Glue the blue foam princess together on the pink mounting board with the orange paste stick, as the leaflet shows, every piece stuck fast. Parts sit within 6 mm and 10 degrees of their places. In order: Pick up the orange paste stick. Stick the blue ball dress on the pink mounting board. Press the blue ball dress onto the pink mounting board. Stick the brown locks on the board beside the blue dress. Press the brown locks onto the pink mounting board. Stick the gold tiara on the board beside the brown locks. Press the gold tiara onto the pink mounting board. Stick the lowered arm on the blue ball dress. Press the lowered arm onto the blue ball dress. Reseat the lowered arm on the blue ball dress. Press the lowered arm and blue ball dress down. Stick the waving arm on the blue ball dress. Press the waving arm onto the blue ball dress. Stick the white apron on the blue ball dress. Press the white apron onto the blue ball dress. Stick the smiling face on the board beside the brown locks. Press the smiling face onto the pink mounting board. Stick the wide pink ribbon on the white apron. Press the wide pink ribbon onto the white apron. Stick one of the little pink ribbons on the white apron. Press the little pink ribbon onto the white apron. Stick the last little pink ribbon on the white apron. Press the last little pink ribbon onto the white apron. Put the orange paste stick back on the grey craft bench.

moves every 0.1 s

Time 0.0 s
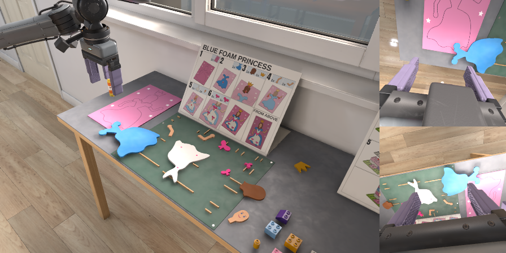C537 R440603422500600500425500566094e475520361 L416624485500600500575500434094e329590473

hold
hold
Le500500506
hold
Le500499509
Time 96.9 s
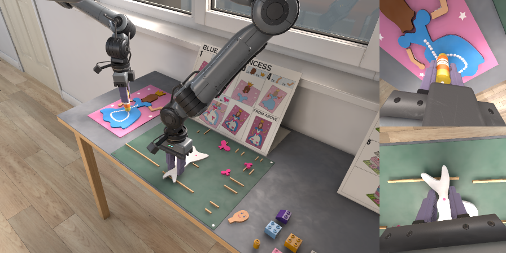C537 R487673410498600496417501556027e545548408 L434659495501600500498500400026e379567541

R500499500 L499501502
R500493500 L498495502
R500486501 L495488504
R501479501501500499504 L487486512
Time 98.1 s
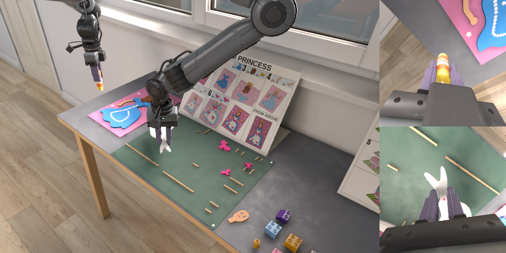C537 R475662433500600500401500488021e546552417 L397650526499600500498500400026e336548553

R473503551500456500500e487531537 L459496534
R473503551500456500500e482534541 L469497526
R474503551499455500500e476535541 L481498517
R475504549499455499500e470534544 L492499507
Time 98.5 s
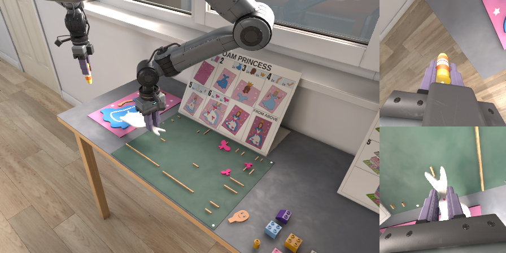C537 R464663456499600501431500428020e538566433 L383649538500600500498500400026e321540550

R474504550500456499500e467530549 L498500502
R473504550500456500500e466524553
R473503550499456500500e466516556
R473503550499456499500e466507557
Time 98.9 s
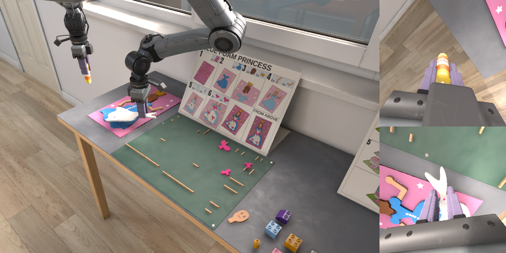C537 R452664478500600500492500400019e524576456 L383649538500600500498500400026e320540550

R473503550500455500500e467500556
R474503548500457500500e469495551
R478502543500462500500e471492544
R483501532500471500500
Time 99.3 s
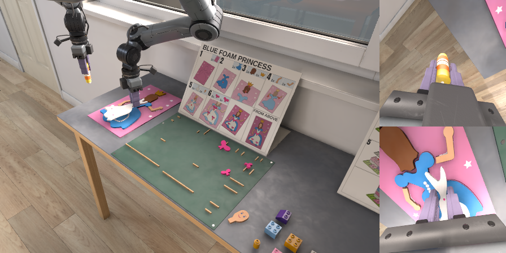C537 R441666499500600500553500415019e510575479 L383649538499600500498500400026e320540550

R489501520500482500500
R495501508500491500500
R499500502
hold
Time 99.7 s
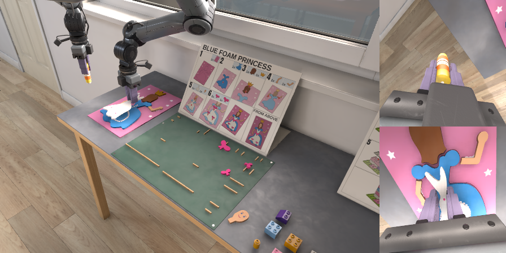C537 R438666505500600500568500426019e506573484 L383649538500600500498500400026e320540550

hold
R500505500500501500500
R500510500
R500512499500501501500
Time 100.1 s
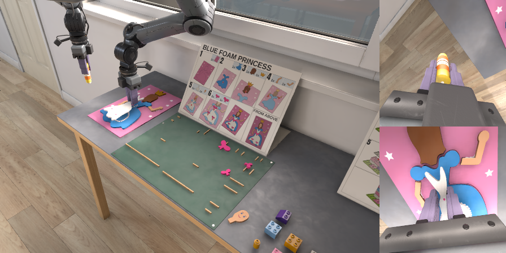C537 R438668505500600500567500426019e506574484 L383649538500600500498500400026e320540550

R501512500
R501510500500501500500
R500507500500501500517
hold
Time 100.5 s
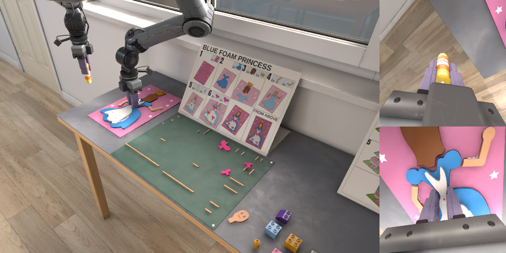C537 R438672505500600500566500425019e505574483 L383649538500600500498500400026e320540550

R500501500
hold
hold
hold
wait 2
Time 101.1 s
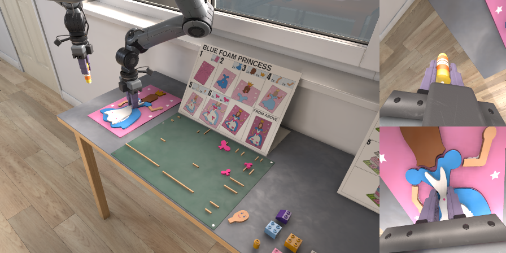C537 R438673505500600500566500425020e505574483 L383649538500600500498500400026e320540550

hold
hold
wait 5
R500496500
R499492499
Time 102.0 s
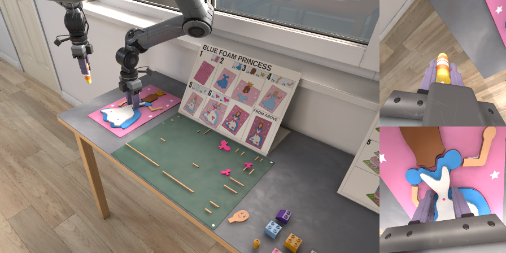C537 R438672505500600500566500425036e505574483 L383649538500600500498500400026e320540550

R492493494
R485496488
R476499481
R472500479
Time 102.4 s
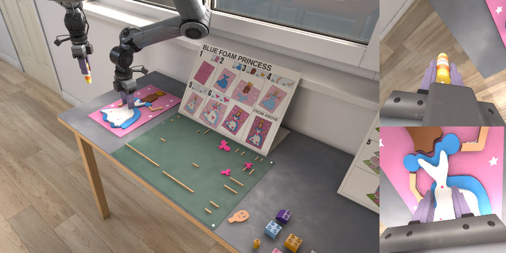C537 R432670500499600500566500425036e502576482 L383649538500600500498500400026e320540550

R477501482
R485502488
R494505495
R498506499
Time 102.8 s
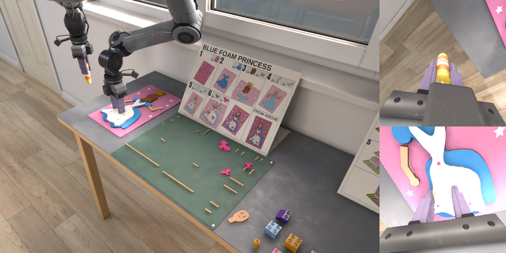C537 R425671494500600500566500425036e497579481 L383649538500600500498500400026e320540550

R500504500
hold
hold
R501495499 L507500498
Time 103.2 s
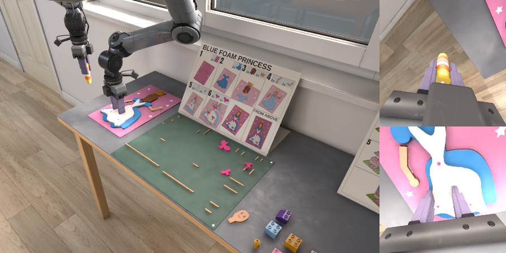C537 R425671494500600500566500425036e496579481 L383649538500600500498500400026e320540550

R503488497501500500520 L516500496
R512484488 L532501493
R522485477500501500500 L545502490e545515513
R532491465499502500500 L554503487e555516512
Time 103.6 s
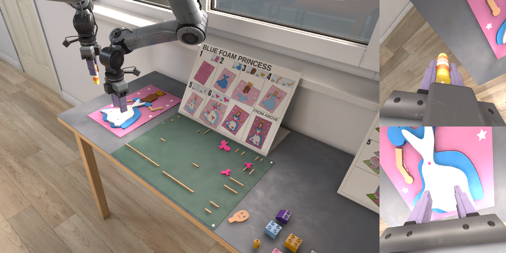C537 R428666490500600501566500425046e502579478 L392649536500600500498500400026e333545554

R538497458500502500500 L557503486e558517507
R539499454500502500500 L557503485e558516502
R539499454500502500500 L557503485e558515498
R538499455500502500500 L558503486e557513494
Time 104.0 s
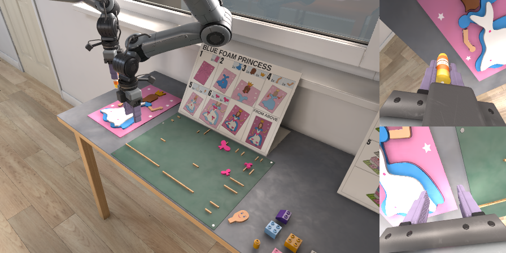C537 R446664470500600500563500422056e521575465 L420651529499600500498500400026e358552555

R539499455500503500500 L558503487e556510490
R539498455 L557502487e555507487
R540498455500502501500e538467477 L555503487e552506484
R539499456500503501500e535469463 L546506489e543505483
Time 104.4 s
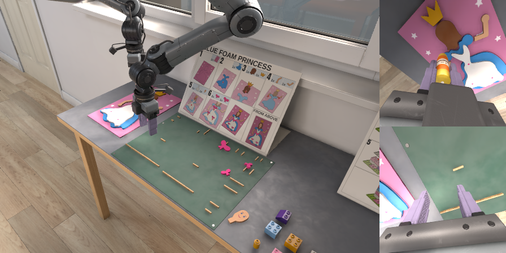C537 R463664450500600500560500420056e539562455 L445652524499600500498500400026e383556549

R538499456500503501500e529471448 L534509491
R537499455500502501500e522472439 L518513495
R538499456500502500500e516471437 L506514499
R539499457501502500500e510469440 L500509500
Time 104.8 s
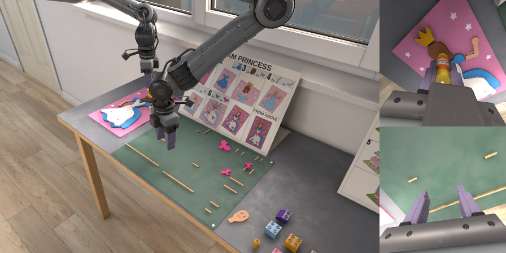C537 R480663430500600499557499418056e549550429 L455657521499600500498500400026e392558544

R539499456501502500500e506467447
R540499455501502500500e503468458
R540499456501502500500
R540499456500502500500
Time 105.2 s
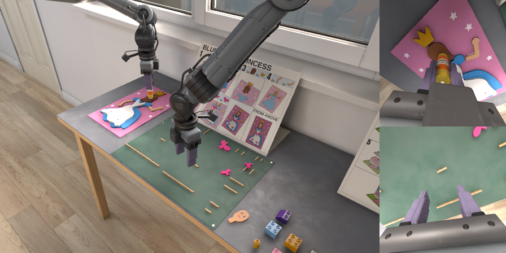C537 R498662410500600500555500416056e552536411 L455658521500600500498500400026e392558543

R539499456500503500500
R538498455500503500500
R539498455500502500500 L500500500
R539499455500502500500
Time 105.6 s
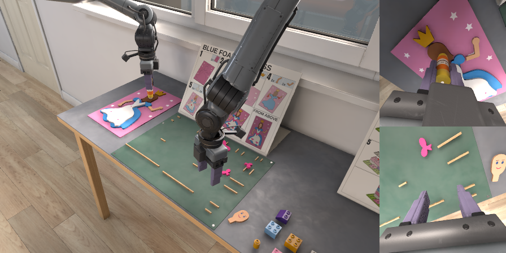C537 R515662390499600500552500414056e552528407 L455658521500600500498500400026e392558543

R539499455500502500500
R536499458500502500500
R532498463500502500500
R523499473e497502494
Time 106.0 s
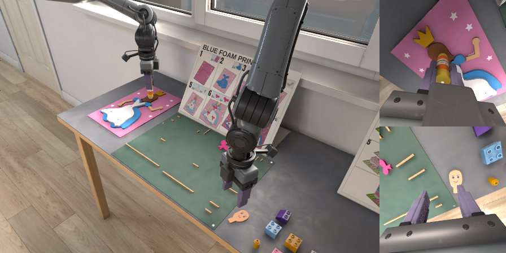C537 R531661372499600500549501413056e552527405 L455658521500600500498500400026e392558543

R515500483500501499500
R507500491
hold
hold
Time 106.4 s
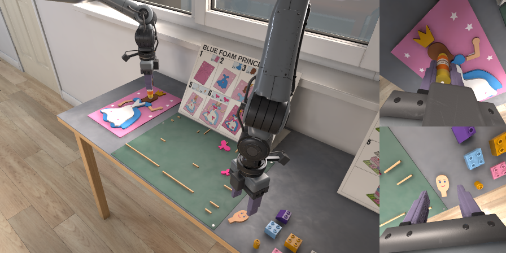C537 R535661367500600500548500412056e551528403 L455658521500600500498500400026e392558543

hold
R501505500500500500486 L500502500
R501512500 L501504501
R499520501 L503503504
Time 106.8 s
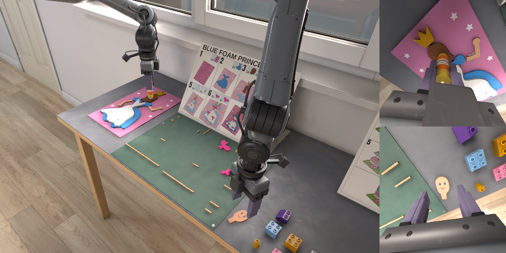C537 R535664367500600500548501412056e550530403 L455658521499600500498500400026e393558543

R500525500499500500500 L506503508
R501521500 L507503513
R500514500 L504503514
R500510500 L496503511
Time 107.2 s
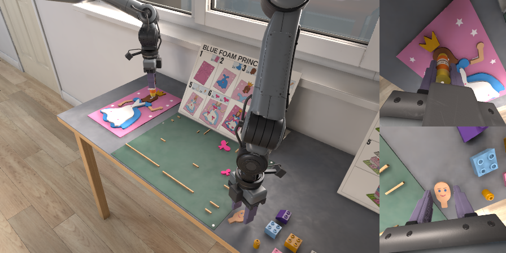C537 R535673367500600500548500412042e548538404 L457659525499600499498499400026e394557543

R500508500 L489503506
R499505500 L486503498
R499502500 L487503490
L490503484
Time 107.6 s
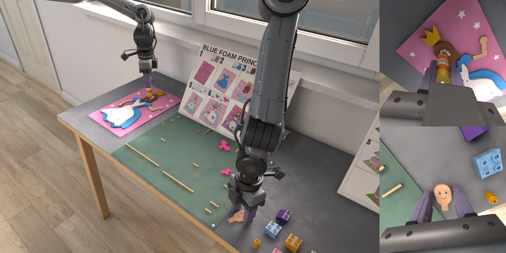C537 R535675367500600500548500412042e547540404 L453659525500600501498501400026e390558545

L492503482
L492503483499500500500
L491503487
L493503492
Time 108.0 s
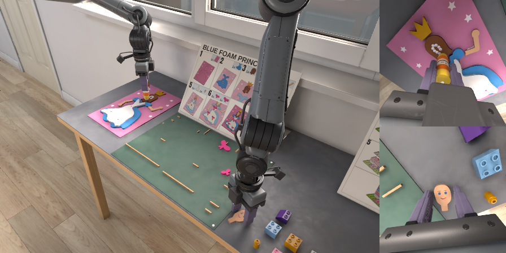C537 R535675367500600500548500412042e547540404 L450659519501600501498501400026e388560544

hold
hold
hold
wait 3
R499500498
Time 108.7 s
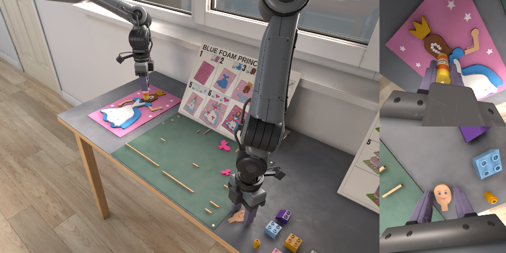C537 R535675367500600500548500412042e547540404 L450659518501600501498501400026e387560544

hold
hold
hold
R500500499500500500478
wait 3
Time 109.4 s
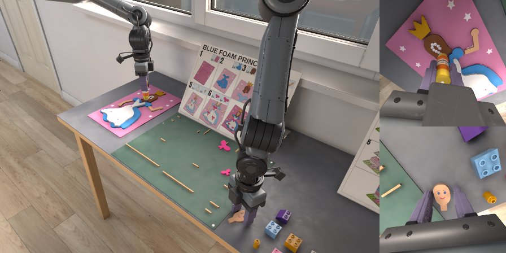C537 R535675367500600500548500412042e547540403 L450659518501600501498501400026e387560544

hold
hold
hold
hold
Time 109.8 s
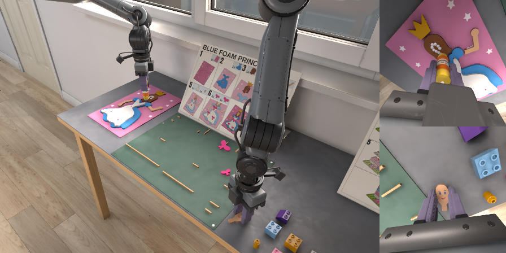C537 R535675367500600500548500412023e547540403 L450659518501600501498501400026e387560544

R499498500 L497499499
R499494500 L496491499
R500488500 L490486504e492491509
R501482501 L478487511e479490515
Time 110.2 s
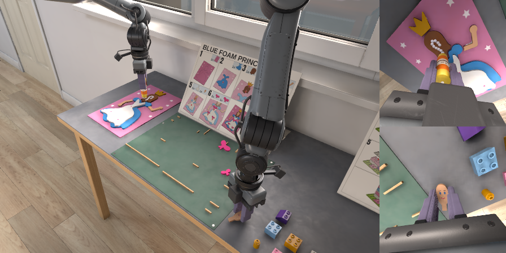C537 R535673367500600500548500412022e548538403 L449656518500600500498500400026e385558546

R500481501 L462491517e463491518
R498485500501500500500 L449494522e451490518
R498491500 L443495525499500501500e444487516
L442496525e442486512
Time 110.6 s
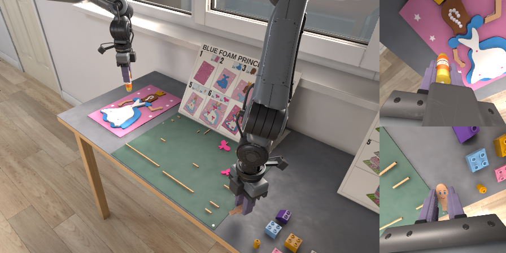C537 R535666367500600500548500412022e550531403 L431652526500600500498500400026e365553554

L443496525e441484507
L443496525e442482503
L444496524e444480499
L447496523
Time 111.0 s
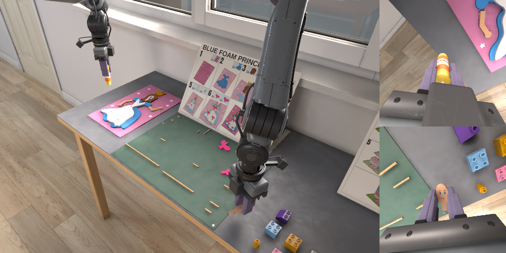C537 R535665367500600500548500412022e550532403 L403650539499600500498500400026e340546556

L457496519
L470498512
L484499507
hold
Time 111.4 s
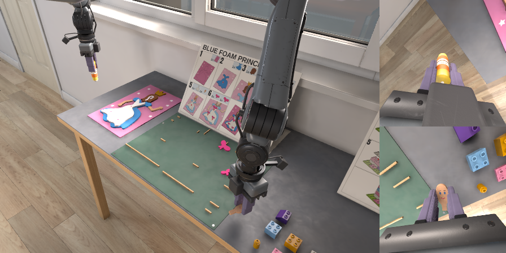C537 R535665367500600500548500412022e550532403 L389649545500600500498500400026e326540553

hold
hold
hold
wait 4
R497500508
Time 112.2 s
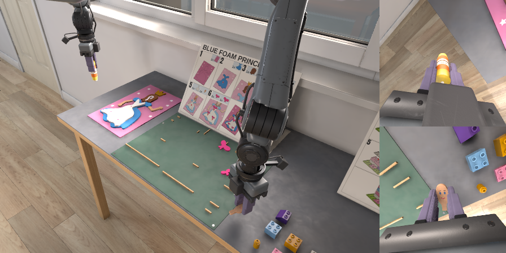C537 R535665367500600500548500412022e550531403 L389649545499600500498500400026e326540553

R492500517500499500500
R485501530500498500500
R480501541500497500500
R475501549500496500500
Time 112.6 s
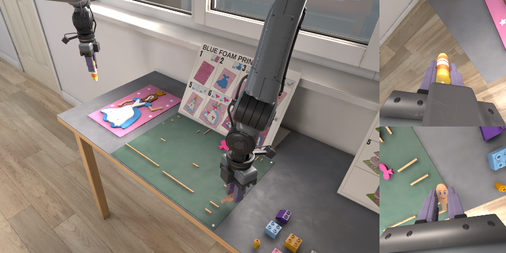C537 R530665377500600500550500413022e551528405 L389649545499600500498500400026e326540553

R474501552500496500500
R473501553500496500500
R473501553500496500500
R472501554500496501500
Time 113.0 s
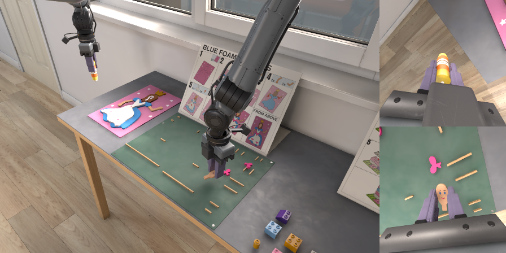C537 R517666402501600500556500417022e552528407 L389649545499600500498500400026e326540553

R472501554500496501500
R473502554500496500500
R472502554500496500500
R472501553500496500500e499522521
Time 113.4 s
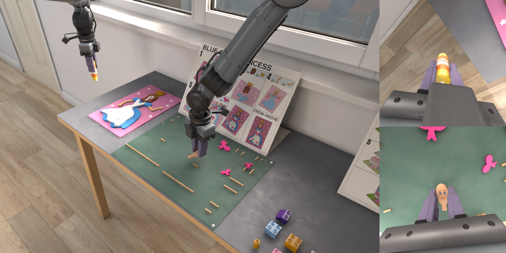C537 R505666426500600500561500421022e552535412 L389649545499600500498500400026e326540553

R473501553500496500500
R473501554500496500500
R473501553499496500500
R473501553500496500500
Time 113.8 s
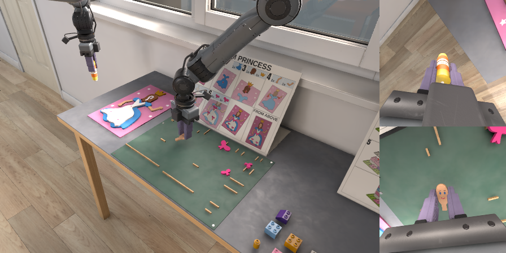C537 R493667450500600500566500425022e550547424 L389649545499600500498500400026e326540553

R473501554500496500500
R473501553499496500500
R473501554500496500500
R473501553500496500500
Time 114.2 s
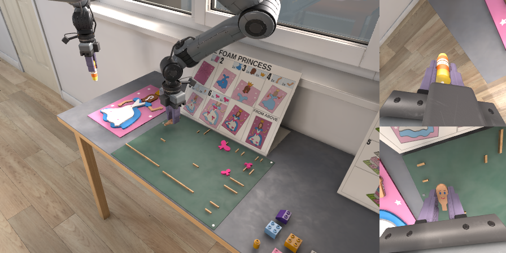C537 R483667471500600500570500428022e543561441 L389649545499600500498500400026e326540553

R472501552499495500500e473524547 L500500500
R472501553500495500500e471520548
R473501554500496500500
R473501553500496500500
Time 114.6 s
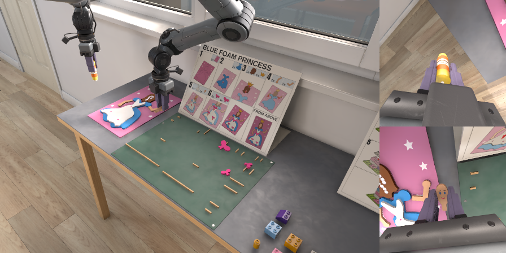C537 R469668497500600500575500434022e530570461 L389649545499600500498500400026e326541553

R473501552500496500500
R474501550500496500500
R477500545500497500500
R483500533500498500500
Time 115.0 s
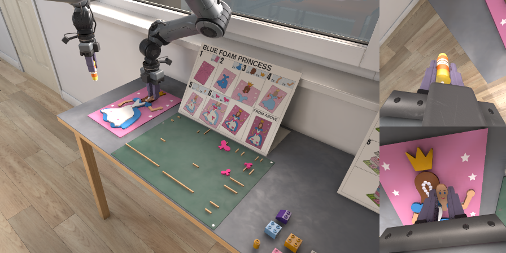C537 R458668519500600500579500438022e516572478 L388649545499600500498500400026e326540553

R490500521500498500500
R496500509
R499500502
hold
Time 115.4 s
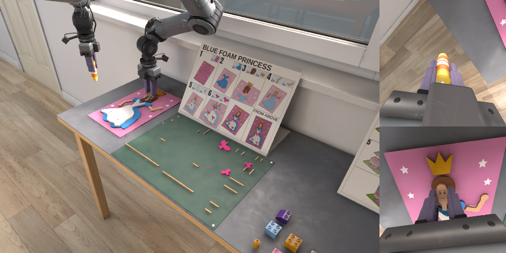C537 R455668524500600500580500439022e511572482 L389649545499600500498500400026e326540553

hold
R500504499501499499500
R501508499501498499500
R500509499
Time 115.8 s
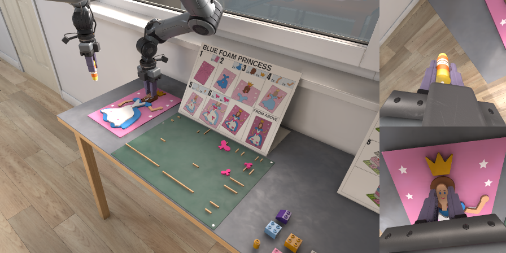C537 R455669524501600501580500440022e511573482 L389649545499600500498500400026e326540553

R500508499500499500517
R500505500
hold
hold
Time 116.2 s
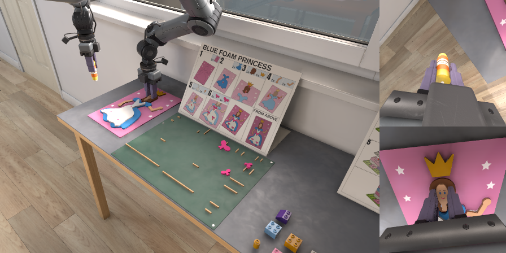C537 R455672524501600501581500441022e510573482 L389649545499600500498500400026e326540553

hold
hold
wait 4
R500499500
R501496498
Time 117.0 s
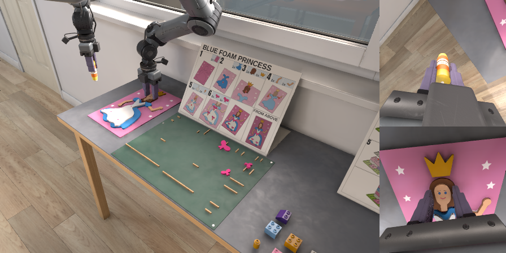C537 R455672524501600501581500441039e510573482 L389649545499600500498500400026e326540553

R504493496
R509496491
R512500488
R509505490
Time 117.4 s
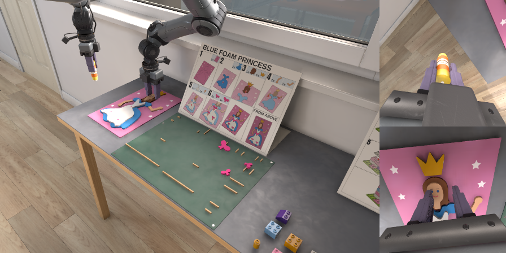C537 R459670520501600501581500441039e515572479 L389649545499600500498500400026e326540553

R503506496
R500504500
hold
R500503500
hold
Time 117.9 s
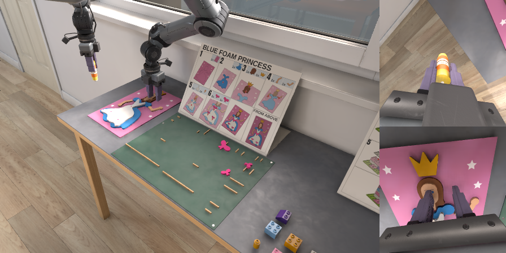C537 R460671519500600501581500441039e516572478 L389649545499600500498500400026e326540553

R500501500 L500500499
R501494500 L506500495
R502487497499502500505 L514500488
R510483486500511500500 L527501478
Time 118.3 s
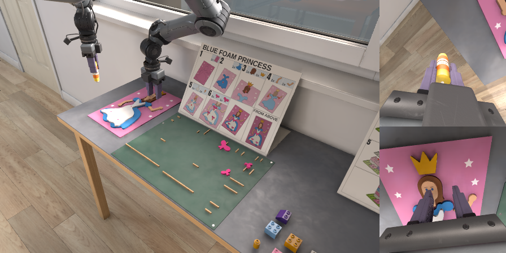C537 R460668518500600500579500439039e517572477 L393649541499600500498500400026e328542553

R519486473500523499500 L537501469e538515507
R528491458499533499500 L544502461e548518506
R532495450500539500500 L546502460e552521501
R534497447500541500500 L547502460e554522496
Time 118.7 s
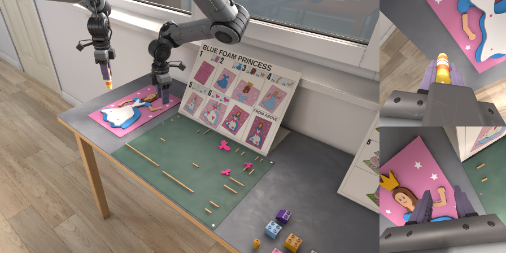C537 R472664500501600500538500408044e528571460 L412650525499600500498500400026e348550555

R535498447500542500500 L547502460e556521492
R535497448500542500500 L547502460e556519488
R534497448500541500500 L545502462e554517483
R534497447500541500500 L539505467e545514482
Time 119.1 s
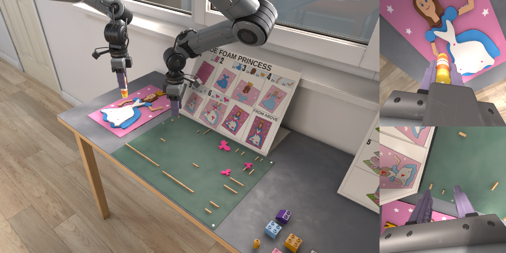C537 R488663476501600500476500403044e541563435 L432651508500600500498500400026e372559550

R534497447500542501500 L529508474e534512483
R533497448500542501500 L516512486e518509488
R534497449500541500500 L506514495e505506494
R534497449500541500500 L501509500
